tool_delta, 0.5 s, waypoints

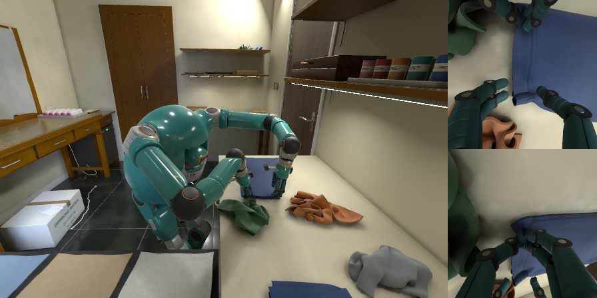R 122 525 804, 31 90 30, -13 -27 95, 0, tips 0 -4 145, 12 9 145, -12 5 147. L 240 498 800, -13 97 19, 4 -19 98, 46, tips 0 32 145, 12 -31 146, -12 -30 146. Base. Camera 1347, 0 36 93, 100 -1 0

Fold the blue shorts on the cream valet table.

R500500500502500500500t500528481i500481491m500476486 L497506480503494527501t500500500i500499500m500500500 B501500499
